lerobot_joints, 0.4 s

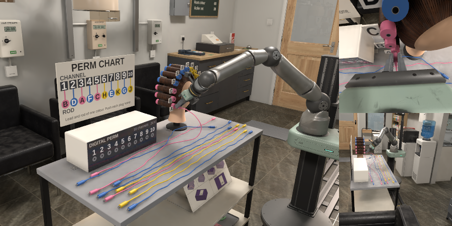R joints 47 46 22 68 -65 58 -92, 564 -523 970, 0 -70 -72, -100 0 0, 11. Torso joints 438. Base. Camera 1755 363 1429, -74 -59 -32, -63 78 4
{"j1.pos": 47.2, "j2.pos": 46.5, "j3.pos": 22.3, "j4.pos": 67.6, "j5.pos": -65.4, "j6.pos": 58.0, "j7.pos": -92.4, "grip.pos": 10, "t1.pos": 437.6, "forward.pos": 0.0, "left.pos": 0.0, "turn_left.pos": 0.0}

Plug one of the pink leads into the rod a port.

{"j1.pos": 47.6, "j2.pos": 47.2, "j3.pos": 21.9, "j4.pos": 66.4, "j5.pos": -66.0, "j6.pos": 57.2, "j7.pos": -92.9, "grip.pos": 0, "t1.pos": 437.6, "forward.pos": 0.2, "left.pos": 0.0, "turn_left.pos": 0.0}
